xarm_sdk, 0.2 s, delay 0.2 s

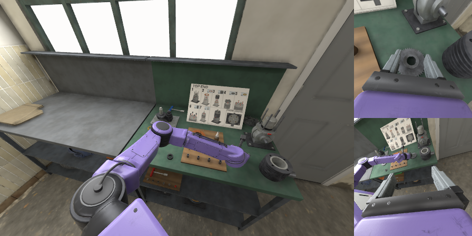R 315 -277 397, 66 56 -50, 53 -82 -21, 94. L 677 74 40, 80 -6 -60, -8 -100 -1, 61. Head 43 38. Camera 114 59 613, 58 54 -61, 68 -73 0
right.set_servo_cartesian([314.7, -277.4, 397.3, -157.5, -57.4, 13.8])
right.set_gripper_position(850)
left.set_servo_cartesian([677.1, 74.0, 39.6, -179.2, -53.4, -5.1])
left.set_gripper_position(551)
head.move(42.9, 37.5)

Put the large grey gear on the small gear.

right.set_servo_cartesian([314.6, -277.1, 397.4, -157.5, -57.4, 13.7])
left.set_servo_cartesian([677.6, 73.8, 25.9, -179.2, -53.5, -5.1])
head.move(42.8, 37.5)
